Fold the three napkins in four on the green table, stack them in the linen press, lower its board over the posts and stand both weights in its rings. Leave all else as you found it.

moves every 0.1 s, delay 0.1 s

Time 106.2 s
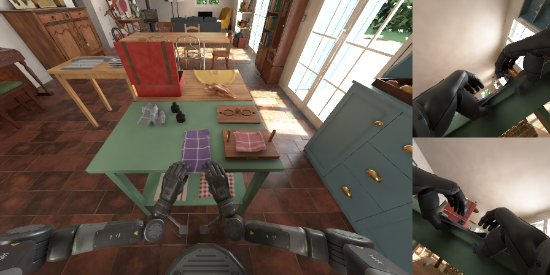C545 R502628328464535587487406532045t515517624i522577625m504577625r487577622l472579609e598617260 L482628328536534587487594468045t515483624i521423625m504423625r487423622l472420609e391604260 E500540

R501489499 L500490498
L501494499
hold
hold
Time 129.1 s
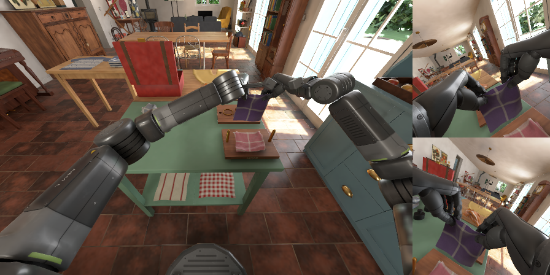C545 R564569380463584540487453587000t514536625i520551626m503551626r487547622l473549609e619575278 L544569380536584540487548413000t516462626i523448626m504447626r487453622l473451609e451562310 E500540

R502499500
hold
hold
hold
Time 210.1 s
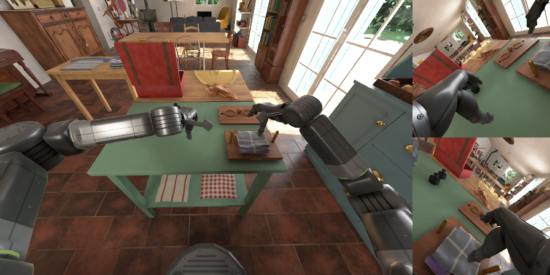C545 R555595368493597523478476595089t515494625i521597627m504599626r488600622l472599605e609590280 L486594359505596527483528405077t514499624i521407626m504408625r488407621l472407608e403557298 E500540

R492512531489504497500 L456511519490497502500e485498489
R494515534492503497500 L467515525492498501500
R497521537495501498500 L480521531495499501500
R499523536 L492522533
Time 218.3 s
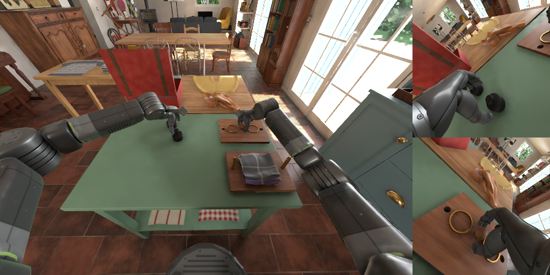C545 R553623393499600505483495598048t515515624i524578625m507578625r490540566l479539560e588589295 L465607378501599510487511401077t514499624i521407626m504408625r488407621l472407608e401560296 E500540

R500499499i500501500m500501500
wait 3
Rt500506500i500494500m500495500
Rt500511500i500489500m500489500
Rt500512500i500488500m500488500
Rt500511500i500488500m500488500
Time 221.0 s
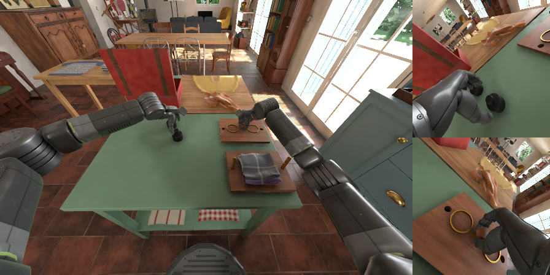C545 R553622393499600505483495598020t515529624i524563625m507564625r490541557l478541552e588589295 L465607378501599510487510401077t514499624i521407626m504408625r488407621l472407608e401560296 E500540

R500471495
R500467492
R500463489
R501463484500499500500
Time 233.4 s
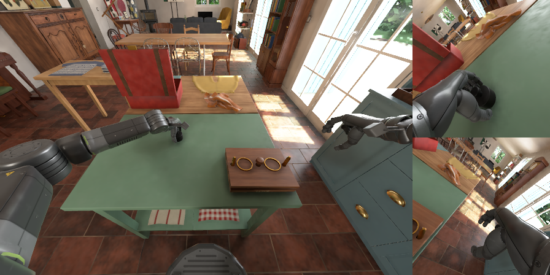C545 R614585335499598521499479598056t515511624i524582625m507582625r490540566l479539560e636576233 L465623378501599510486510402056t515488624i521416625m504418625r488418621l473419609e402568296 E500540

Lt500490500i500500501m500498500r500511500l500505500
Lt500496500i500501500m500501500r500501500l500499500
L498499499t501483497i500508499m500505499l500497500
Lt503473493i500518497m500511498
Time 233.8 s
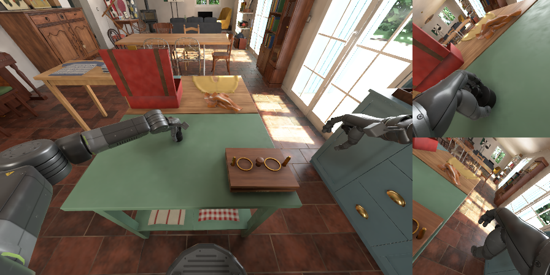C545 R614585335499598521499479598056t515511624i524582625m507582625r490540566l479539560e636576233 L465623378501599510486510402051t515484625i521418626m504418626r488428622l472425609e402568296 E500540

Lt503469491i500520497m500511497
Lt503467490i499522496m501513497r500501500l500501500
Lm501514497r500503500l500503500
Lt502468491
hold
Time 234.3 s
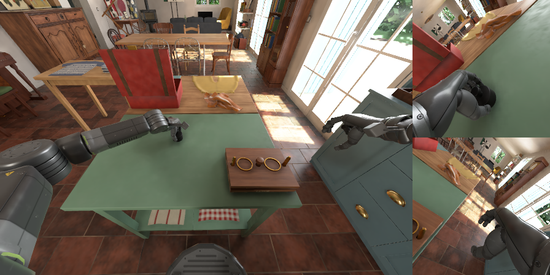C545 R614585335499598521499479598056t515511624i524582625m507582625r490540566l479539560e636576233 L465623379501599510486510401047t516481624i521419625m504420625r488426622l472425609e402568296 E500540

hold
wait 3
R499499499 L499497498
L499495498
L500489499e499492501
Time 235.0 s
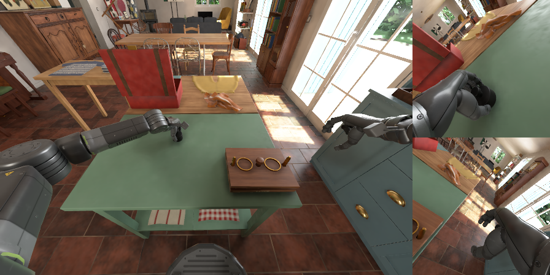C545 R614585334499598521499479598056t515511624i524582625m507582625r490540566l479539560e636576233 L465623378501599510486510401047t516481624i521419625m503420625r488427622l472426609e402568296 E500540

L500481500
L503472499
L508466495501502499500
L514463492501504499500
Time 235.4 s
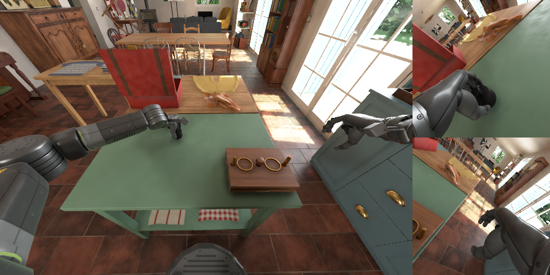C545 R614585334499598521499479598056t515511624i524582625m507582625r490540566l479539560e636576233 L466616378501599510486510402047t516482624i521420625m503420626r488427622l472426609e402565296 E500540

L519463489500505500500
L527465486500506500500
L534470483500508500500e511485508
L540476481500509500500e515487510
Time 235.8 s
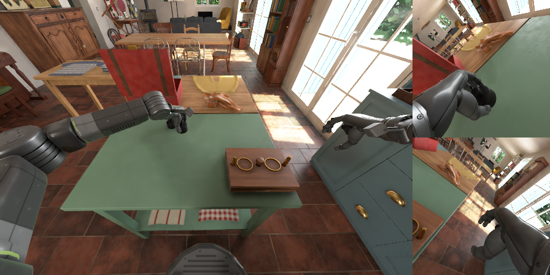C545 R614585334499598521499479598056t515511624i524582625m507582625r490540566l479539560e636576233 L475603373503599510478511403047t516482624i521420625m503420626r488427622l472426609e403559298 E500540

L544480479500510500500e517490510
L547483476500511500500e521493511
L547482476500512500500e523492511
L547484476500511499500e524493511
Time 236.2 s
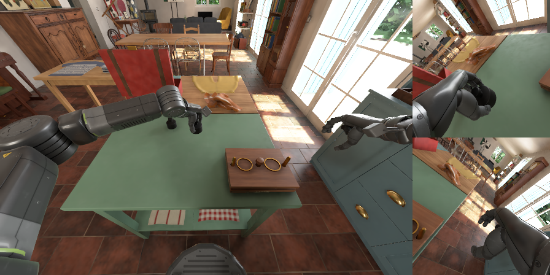C545 R614586335499598521499479598056t515511624i524582625m507582625r490540566l479539560e636576233 L496596364504599510462510408047t516482624i521420625m503420626r488427622l472426609e412555303 E500540

L548486477500510499500e529494512
L547490477500509500500e531496511
L548494476500509500500e533497510
L548497476500509499500e535498509
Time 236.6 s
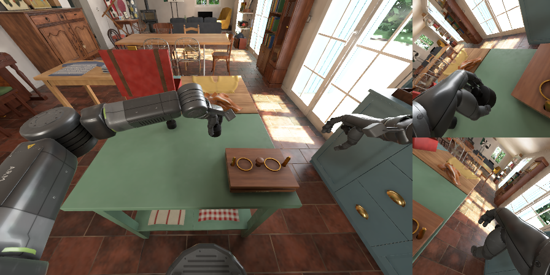C545 R613586335499598521499479598056t515511624i524582625m507582625r490540566l479539560e636576233 L516592354505599509450510414047t516482624i521420625m503420626r488427622l472426609e424553308 E500540

L549498476501509499500e537499508
L548497476501508500500t501468490e537498506
L548497476500508500500e541498505
L548496476500508499500e542499503
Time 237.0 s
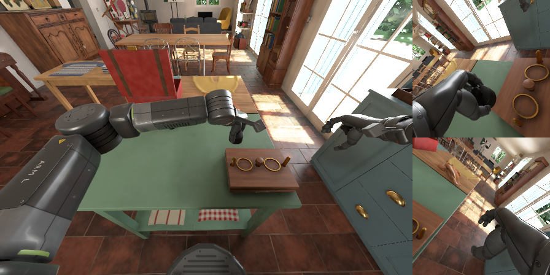C545 R613586335499598521499479598056t515511624i524582625m507582625r490540566l479539560e636576233 L535593346506599509441510420047t515482624i521420625m503420626r488427622l472426609e436553310 E500540

L548497476500508499500e543499501
L547497476501508499500e543499498
L544501478501507500500e541501496
L538505481500506500500e536504495
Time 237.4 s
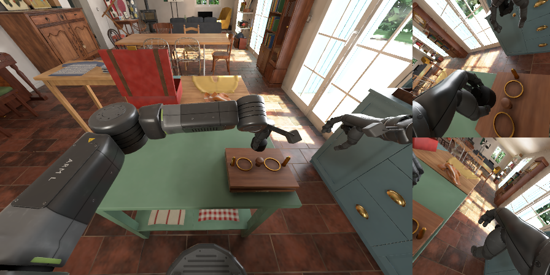C545 R613586335499598521499479598056t515511624i524582625m507582625r490540566l479539560e636576233 L555593336507599508432511427047t515482624i521420625m503420626r488427622l472426609e452553311 E500540

L528513485500504500500e528508495
L520517489500503499500e521510496
L515520491e517512496
L512518493e514511496
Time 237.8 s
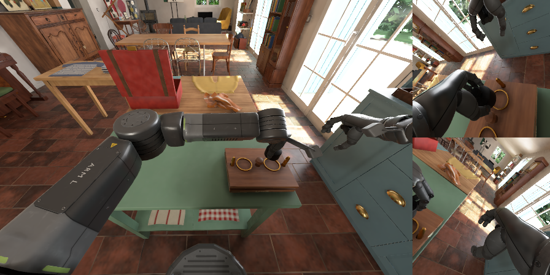C545 R613586334499598521499479598056t515511624i524582625m507582625r490540566l479539560e636575233 L567601330508599507428510431047t515482624i521420625m503420626r488427622l472426609e465557308 E500540

L508512495e511507496
L504506496e507504498
hold
L499498499501501500500
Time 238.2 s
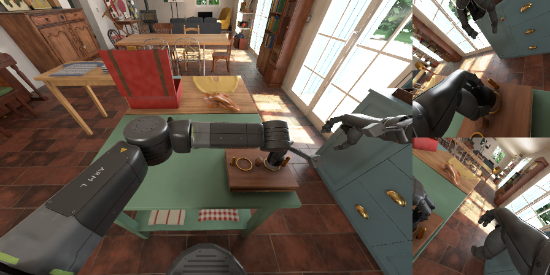C545 R613586334499598521499479598056t515511624i524582625m507582625r490540566l479539560e636575233 L570606329508599507428510431047t515482624i521420625m503420626r488427622l472426609e468559307 E500540

hold
hold
L498498498
L498501497
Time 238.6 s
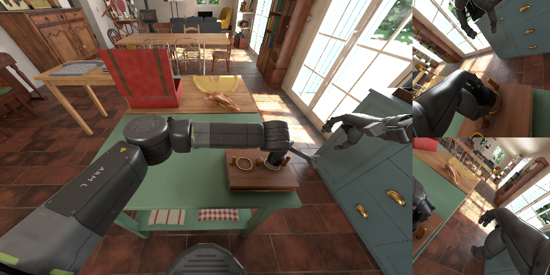C545 R613585334499598521499479598056t515511624i524582625m507582625r490540566l479539560e636575233 L570606329508599508427511432047t515482624i521420625m503420626r488427622l472426609e468559307 E500540

L498505497
L498506497
L498506498
L498506499
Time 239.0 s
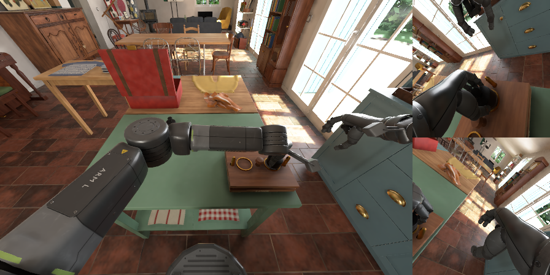C545 R613585334499598521499479598056t515511624i524582625m507582625r490540566l479539560e636575233 L569609329508599507427511432047t515482624i521420625m503420626r488427622l472426609e467561307 E500540

L498506499
L499506499
L499504499
L499503499
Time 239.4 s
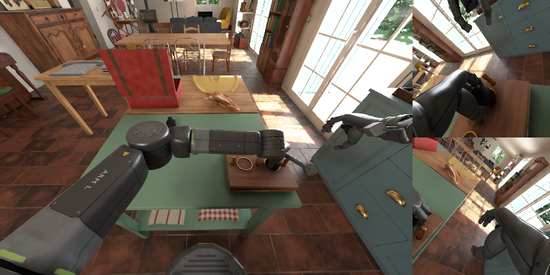C545 R613585334499598521499479598056t515511624i524582625m507582625r490540566l479539560e636575233 L569612329508599507427511432047t515482624i521420625m503420626r488427622l472426609e467563307 E500540

hold
L498501499
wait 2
L499497499
hold
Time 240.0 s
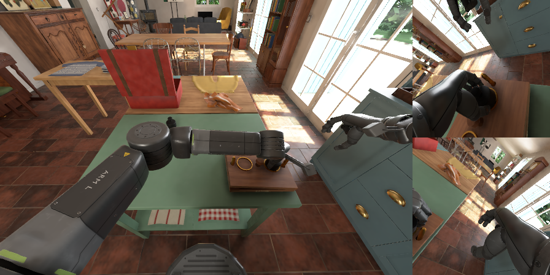C545 R613585335499598521499479598056t515511624i524582625m507582625r490540566l479539560e636575233 L569613329508599507427511432047t515482624i521420625m503420625r488427622l472426609e468563307 E500540

hold
hold
L499497499
L499497499500500500500
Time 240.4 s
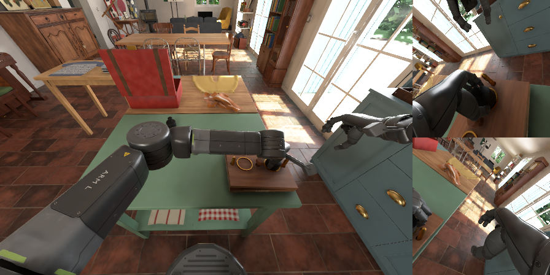C545 R613585334499598521499479598056t515511624i524582625m507582625r490540566l479539560e636575233 L569612329508599507427511432047t515482624i521420625m503420626r488427622l472426609e468563307 E500540

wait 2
Lt503468490i498521496m502513497
hold
L499497499
hold
L499499499t502473493i499517497m501510498
Lt501490498i499507499m500504499
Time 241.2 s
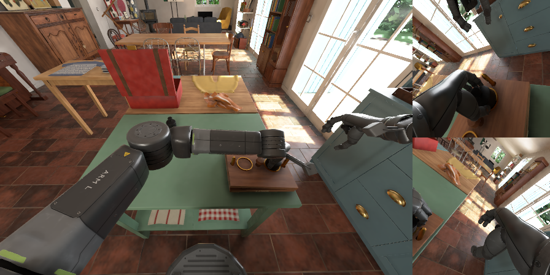C545 R613585334499598521499479598056t515511624i524582625m507582625r490540566l479539560e636575233 L569612329507599507427510432048t515482624i521420625m504420626r488427622l472426609e468563307 E500540

Lt500501500i500499500m500499500
Lt500501500i500499500m500499500r500498500l500498500
Lt500502500i500499500m500498500r500497500l500497500
Lt500502500i500499500m500498500r500496500l500496500
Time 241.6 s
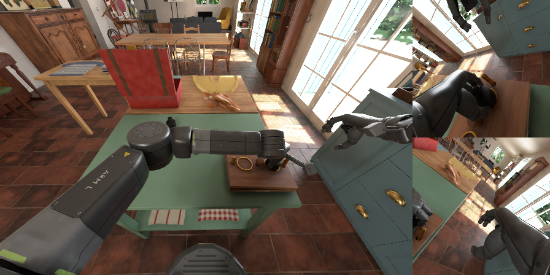C545 R613585334499598521499479598056t515511624i524582625m507582625r490540566l479539560e636575233 L570612329507599507427510432052t515484624i521417625m504418626r488426622l472425609e468563307 E500540

Lt500505500i500496500m500496500r500494500l500494500
Lt500512500i500489500m500490500r500487500l500487499
Lt500514500i500486500m500489500r500485500l500485498
Lt500510500i500492500m500493500r500488500
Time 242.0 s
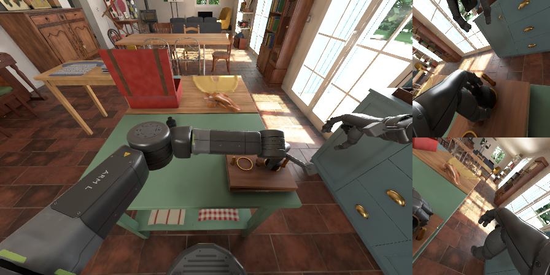C545 R613585335499598521499479598056t515511624i524582625m507582625r490540566l479539560e636575233 L570612329507599507427510432067t515492624i521409626m504411626r488416622l472414609e468563307 E500540

Li500499500m500499499
Lt500501500i500504500
hold
Li500502500
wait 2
L499498499
L499497499
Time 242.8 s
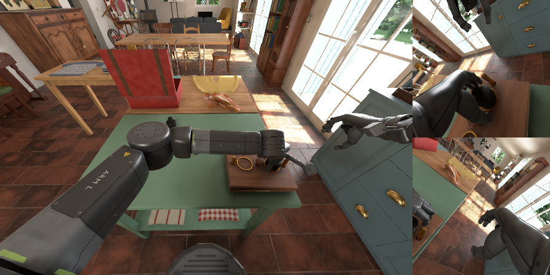C545 R613585335499598521499479598056t515511624i524582625m507582625r490540566l479539560e636575233 L570612329507599507427510432077t515499624i521407626m504408625r488408622l472406608e468563307 E500540

L498495499
L498488499
L498479499
L497473501500499499500
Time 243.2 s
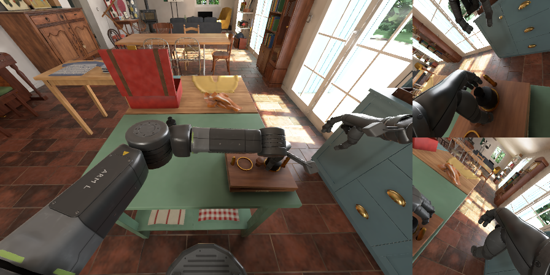C545 R613585335499598521499479598056t515511624i524582625m507582625r490540566l479539560e636575233 L569608329507599507427510432077t515499624i521407626m504408625r488408622l472406608e468561307 E500540

L493473503
L483475510500497500500
L472479517500495500500e480486505
L462481523500493500500
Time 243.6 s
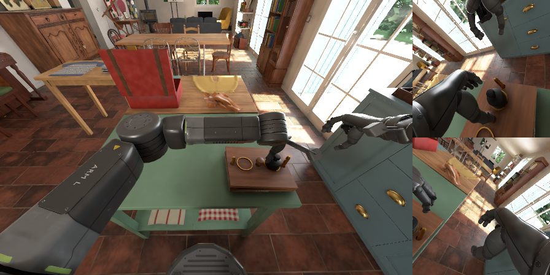C545 R613585335499598521499479598056t515511624i524582625m507582625r490540566l479539560e636575233 L565599332508599508430511430077t515499624i521407626m504408625r488408622l472406608e465558309 E500540

L455483527500492500500
L453485528499491500500
L453486529499491500500
L454491528500491500500e468494501
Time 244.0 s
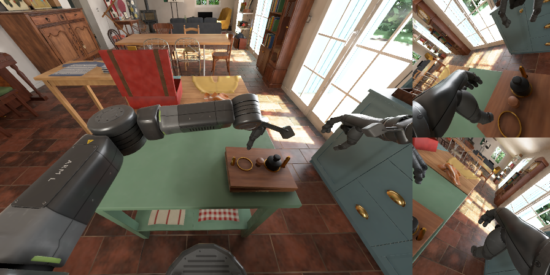C545 R613586335499598521499479598056t515511624i524582625m507582625r490540566l479539560e636576233 L547593343507599508439511422077t515499624i521407626m504408625r488408622l472406608e451554311 E500540

L453497528500491501500e468496499
L452502529500491501500e469500498
L451504529500491500500e471503497
L452506528500490500500e473504496
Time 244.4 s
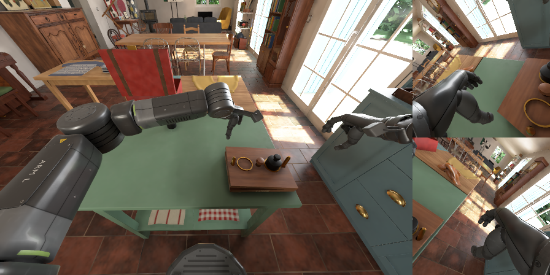C545 R613585334499598521499479598056t515511624i524582625m507582625r490540566l479539560e636576233 L525592357505599508450510414077t515499624i521407626m504408625r488408622l472406608e434553310 E500540

L452505529500490500500e473504494
L452506529500491500500e476504494
L452506529500491500500e477504494
L452506529501490500500e479503494
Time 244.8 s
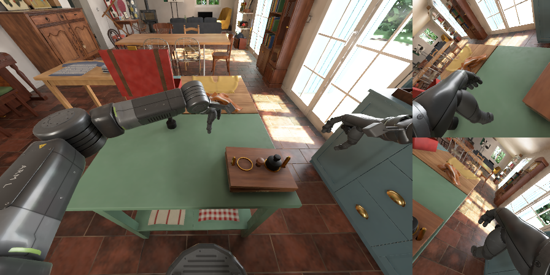C545 R613586335499598521499479598056t515511624i524582625m507582625r490540566l479539560e636576233 L508595368505600509461510408077t515499624i521407626m504408625r488408622l472406608e425555308 E500540

L452506529501490500500
L451505530500490500500
L452506529500491500500
L453506528500491501500
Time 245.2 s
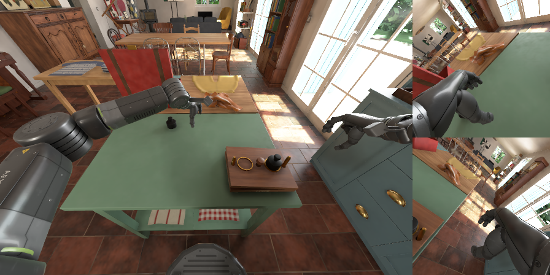C545 R613585334499598521499479598056t515511624i524582625m507582625r490540566l479539560e636576233 L488598381503599509475510404077t515499624i521407626m504408625r488408622l472406608e417556305 E500540

L453507528500491501500
L453510529501493500500e493502497
L454514528501495500500
L456517526
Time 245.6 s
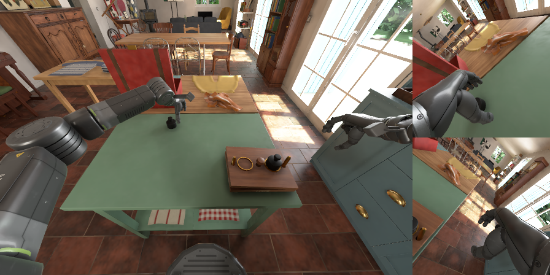C545 R613585334499598521499479598056t515511624i524582625m507582625r490540566l479539560e636576233 L469602393502600510485510402077t515499624i521407626m504408625r488408622l472406608e413558304 E500540

L459518524
L468515518
L480509512
L490505505
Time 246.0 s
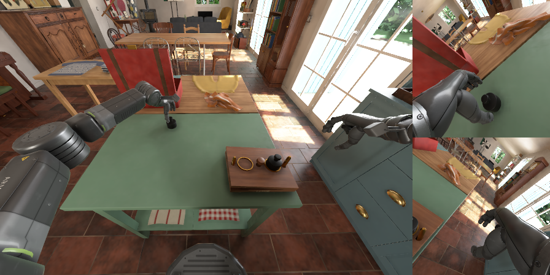C545 R614585334499598521499479598056t515511624i524582625m507582625r490540566l479539560e636576233 L454609402502600510487510401077t515499624i521407626m504408625r488408622l472406608e413561303 E500540

hold
hold
hold
L499503500
L499507501
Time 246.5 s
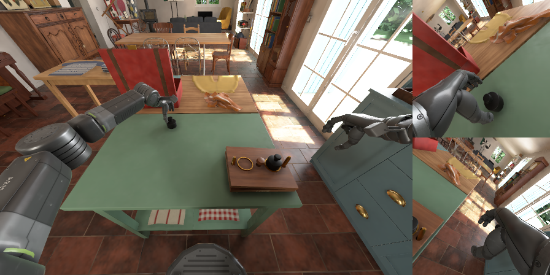C545 R614585334499598521499479598056t515511624i524582625m507582625r490540566l479539560e636576233 L453610403501599510487510401077t515499624i521407626m504408625r488408622l472406608e414562304 E500540

L500514501
L499518500
L499521499
L499519499
